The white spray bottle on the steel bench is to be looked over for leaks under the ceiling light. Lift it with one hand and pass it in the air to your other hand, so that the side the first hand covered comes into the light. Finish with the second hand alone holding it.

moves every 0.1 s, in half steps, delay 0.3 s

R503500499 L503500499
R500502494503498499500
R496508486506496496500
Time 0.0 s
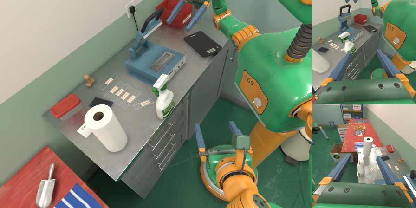C554 R507595400436540435430505571080e558619443 L524616311499543590600499502080e567617251

R486520472511494493500
R476536458517492489500
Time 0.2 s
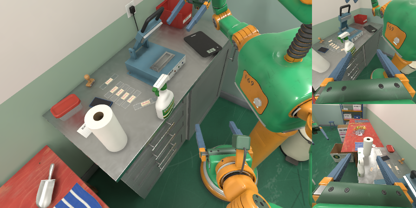C554 R506595400436541435430504571080e558618443 L524616311499543590600499502080e567617251

R469552449522490486500
R467562448524490485500
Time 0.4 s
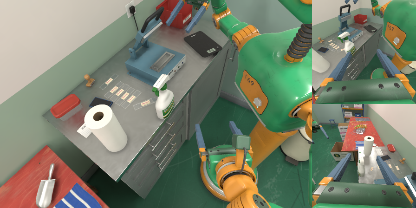C554 R505597397439545435429504570080e558617444 L524616311499543590600499502080e567617251

R468570453527490484500
R471572462526490486500
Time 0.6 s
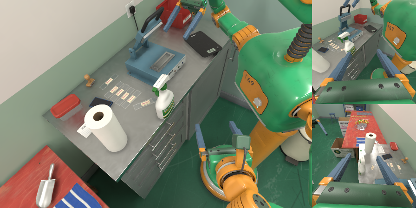C554 R501602392443553436426502567080e556614444 L524616311499543590600499502080e567617251

R475566468524490487500
R479558476521490488500
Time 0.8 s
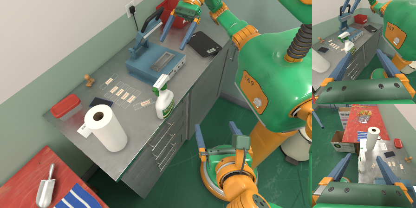C554 R498609387450562440424500565080e553610444 L524616311499543590600499502080e567617251

R485544482517492489500
R489530488511494493500
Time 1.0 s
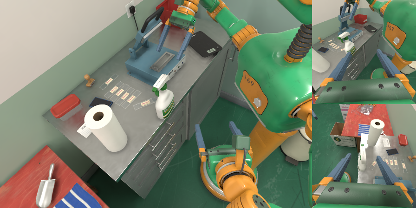C554 R495615384454568443422499562080e552608443 L524616311499543590600499502080e567617251

R496514494505496498500
hold
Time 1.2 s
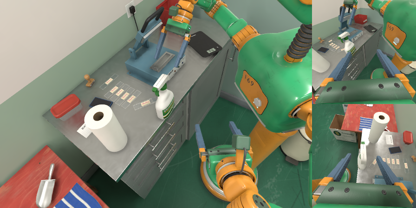C554 R493620382459574446419498559080e549604442 L524616311499543590600499502080e568617251

R504500501500500500500
hold
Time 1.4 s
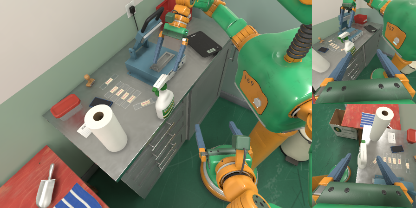C554 R492623380462577448418498557080e547602441 L524616311499543590600499502080e568617251

R503500499
hold
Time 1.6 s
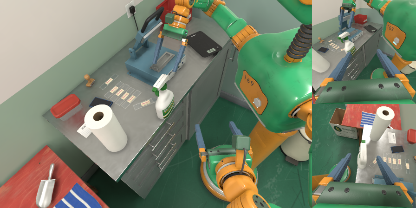C554 R492623381462577448418498557080e547602441 L524616311499543590600499502080e568617251

R501502498
R498510495505498498500
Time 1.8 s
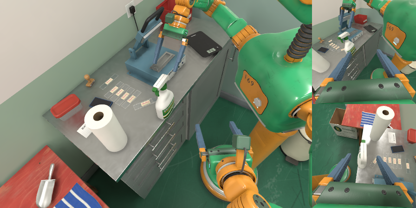C554 R492623381462577448418498557080e547602441 L524616311499543590600499502080e568617251

R493524489511496493500
R489542482515492488500
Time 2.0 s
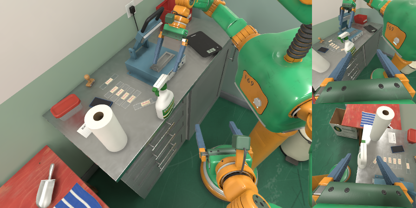C554 R492623380462577448418499557080e547602441 L524616311499543590600499502080e568617251

R485554476517490487500
R485554476514492490500
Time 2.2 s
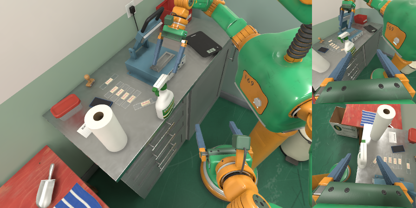C554 R491625380464578450417498556080e546601441 L524616311499543590600499502080e568617251

R488546479508496494500
R493532485503498497500
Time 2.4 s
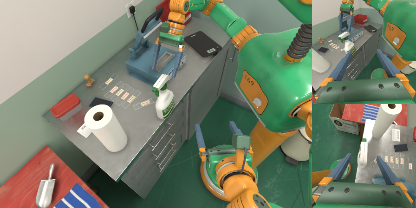C554 R489631377471584454415500553080e541596438 L524616311499543590600499502080e568617251

R496516492
R501506498
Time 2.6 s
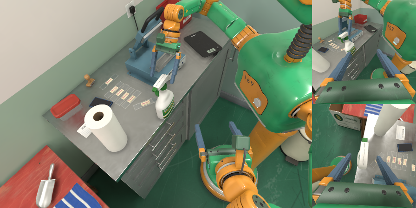C554 R488635375474586456414500551080e539595437 L524616311499543590600499502080e568617251

hold
hold
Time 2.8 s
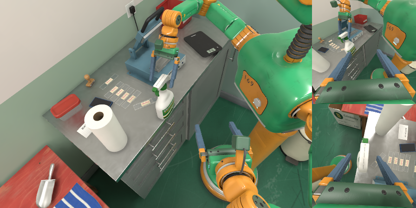C554 R487638373475587457414501551080e537594435 L524616311499543590600499502080e568617250

R503500499499500502460
R503500499502500501460
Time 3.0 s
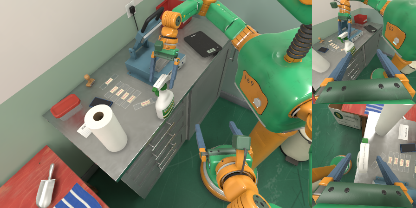C554 R487639373475587457414500551080e537594435 L524616311499543590600499502080e568617250

R502500501500500500460
R502500501500500500460
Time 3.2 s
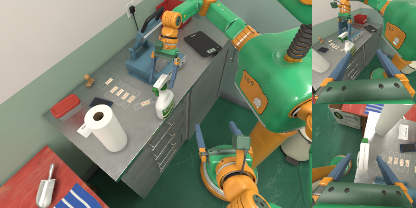C554 R487639373475587457414500551067e537595435 L524616311499543590600499502080e568617251

R502500501500500500472
hold
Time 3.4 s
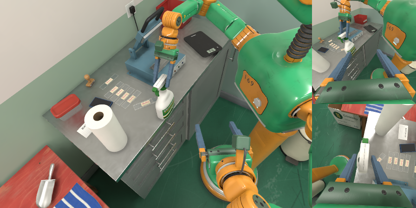C554 R487639373475587457414500551038e537594435 L524616311499543590600499502080e568617251

hold
hold
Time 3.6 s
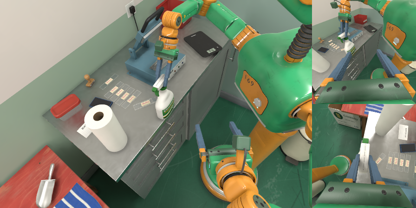C554 R487639373475587457414500551026e537594435 L524616311499543590600499502080e568617251

hold
R502498501 L501500503
R502490501 L494506511
R502480501500498500500 L483512519
R501458498499494502500 L467520535502500501500
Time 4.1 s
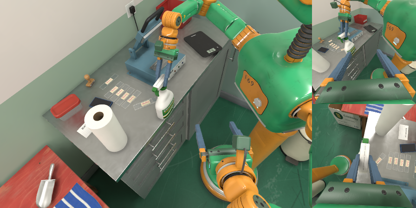C554 R487639373475587457414500551026e537594435 L524616311499543590600499502080e568617251

R501440496499488504500 L455526550504500501500
R501432498499480504500 L448530560506500502500
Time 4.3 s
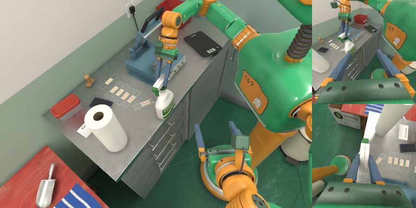C554 R487638373476587457414501551026e536594434 L522617313499543590600499502080e566617251

R497442497499474504500 L443532563506498502500
R494454494499470504500 L439534566508496501500
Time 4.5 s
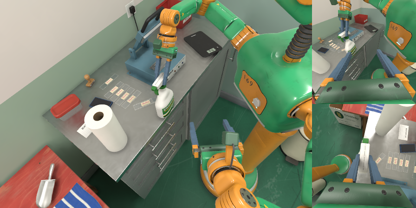C554 R486634373477587457412501548026e536591433 L518619317499542591600499501080e561619254

R494468492499470504500 L439534566510496501500
R496476492497470503500 L441536567510494501500
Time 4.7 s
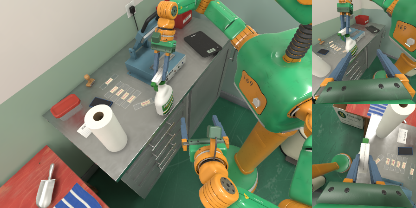C554 R486629373480588456410501543026e535590432 L513621322500541591600499501080e558620256

R496480492499470502500 L447536568510494501500
R499482491499472502500 L453536570509494503500
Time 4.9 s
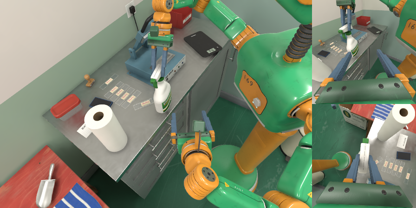C554 R485625373485587454405501533026e533588430 L506625329499539592600499501080e552623261

R502482488499472502500 L457538570509494503500
R506478489499476502500 L467538565508496501500
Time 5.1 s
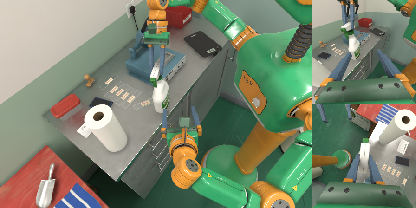C554 R484623372490587451402501522026e531587428 L499629336499535594600499502080e547625267

R510476491502480501500 L476534557506496500500
R512480489499488502500 L486526542504496501500
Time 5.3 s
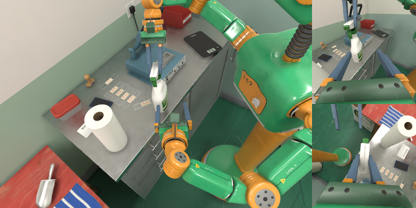C554 R483621371496587450400500508026e528585423 L492634345497531595600500503080e542628276

R513484492499494502500 L495516526
R510488495499496502500 L502506511501498503500
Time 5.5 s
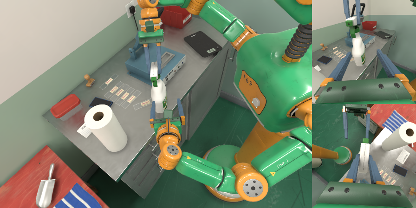C554 R484619371501587451400501500026e526584420 L489637352497528596600499504080e540629282

R509492499500498500500
R505494498
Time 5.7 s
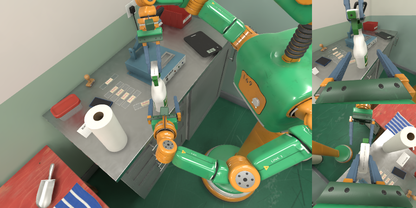C554 R484618370502587451400500496026e526583420 L487640356496527596600499505080e539630283

hold
hold
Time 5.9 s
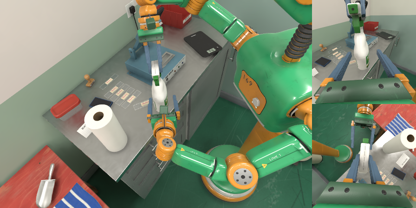C554 R485617370503587451400500494026e526583420 L487641357495526596600500505080e539631284

hold
hold
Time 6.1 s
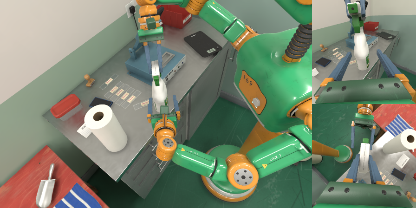C554 R485617369503587450400500494026e526583420 L487641357495526596600500505080e539631284

R509494499 L508498496
R511494498 L510496495
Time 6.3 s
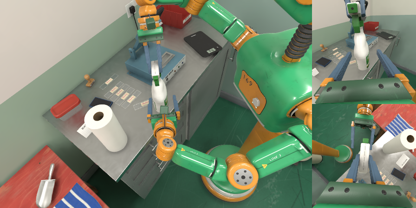C554 R485617369503587450400500495026e526583420 L486641357495526596600500505080e539631284

hold
L509498499
hold
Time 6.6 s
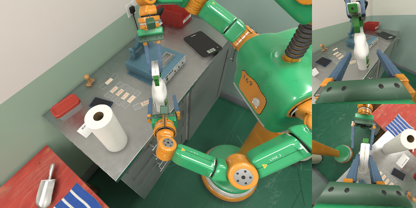C554 R485617369503587450400500495026e527583420 L487641357495527596600500506080e539631284

hold
R507494498 L502502505
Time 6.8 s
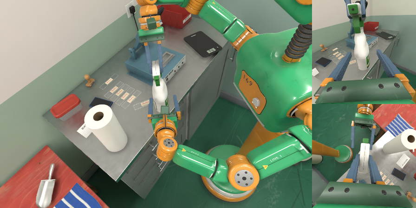C554 R485617369503587450400500495026e527583420 L487640357495526596600500506080e540631284

L500508517
L496516530502500501500
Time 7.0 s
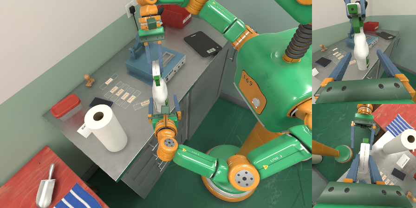C554 R485617369503587450400500495026e527583420 L487640357495526596600500506080e540631284

L494524542
L493526551502500501500
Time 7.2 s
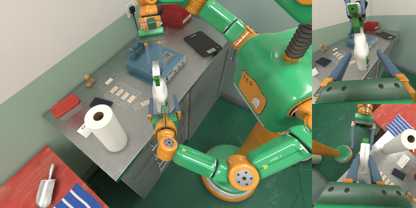C554 R485617369503587450400500495026e527583420 L487641358495526596600500506080e539631285

L495524551
L499518546
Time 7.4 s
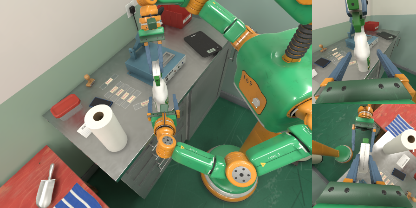C554 R485617369503587450400500495026e527583420 L486643362495526597600500505080e538631290

L504512537
L506506525
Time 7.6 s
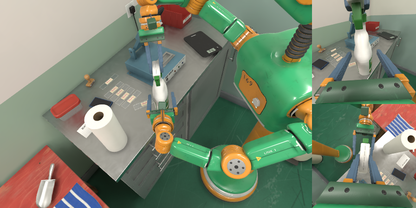C554 R485617369503587450400500495026e527583420 L485646366495525597600500505080e537631293

L506502515
hold
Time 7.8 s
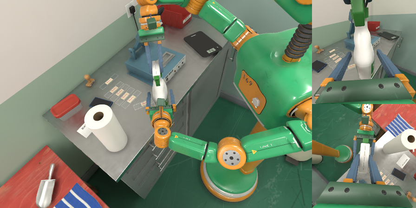C554 R485617369503587450400500495026e527583420 L484648372495525597600500505080e536630298

L506498500
hold
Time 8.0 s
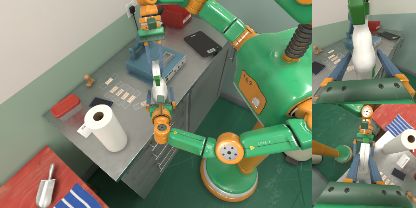C554 R485617369503587450400500495026e527583420 L484649375495525597600500505080e536630301

L508498496500500500460
L508498496500500500460
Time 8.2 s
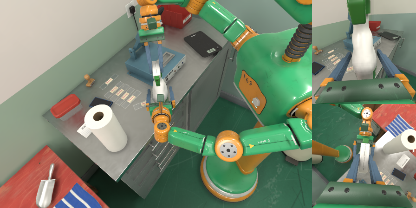C554 R485617369503587450400500495026e527583420 L483649376495525597600500505080e536630302

L508496496500500500460
L507496498500500500490
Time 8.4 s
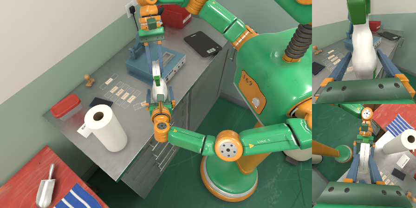C554 R485617369503587450400500495026e527583420 L483649376495525597600500505072e536629302

L507496498500500500490
L507498498500498500490
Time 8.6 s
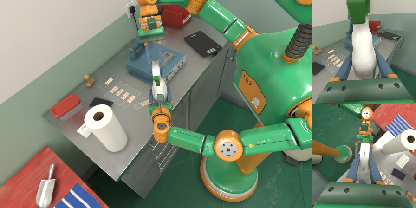C554 R485617369503587450400500495026e527583420 L483649376495525597600500505060e536629302

hold
L508498496
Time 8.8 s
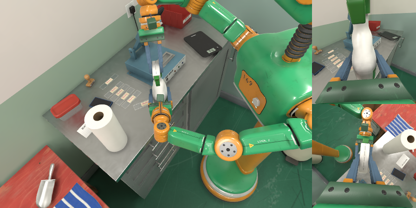C554 R485617369502587450400500495026e527583420 L483649376495525597600500505060e535629302

L508496496500500500500
hold
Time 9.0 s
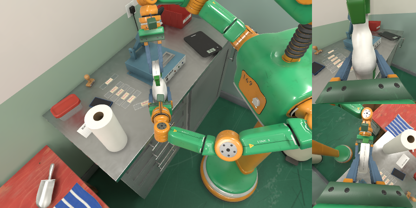C554 R485617369503587450400500494026e527583420 L483649376495525597600500505060e536630302

R506494500
hold
L507498498
